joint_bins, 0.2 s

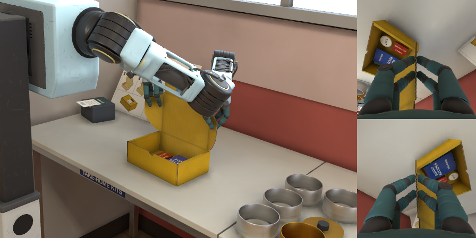R joints 51 35 -52 81 61 -87 -110, 556 -190 974, 9 15 -98, -81 58 1, 0, tips 19 -6 131, 19 8 131, -19 9 130, -19 -5 130. L joints 60 22 -66 73 63 -82 -103, 562 83 973, 8 -16 -98, 84 54 -2, 0, tips 19 6 130, 19 -9 129, -19 -8 131, -19 6 131. Torso joints 826. Base. Camera -642 -1048 1520, 72 60 -35, 66 -75 6

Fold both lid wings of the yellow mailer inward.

121 130 130 142 117 128 171 0 128 128 128 128 128 128 128 128 128 128 128 128 122 131 129 143 115 128 173 0 128 128 128 128 128 128 128 128 128 128 128 128 128 128 128 128
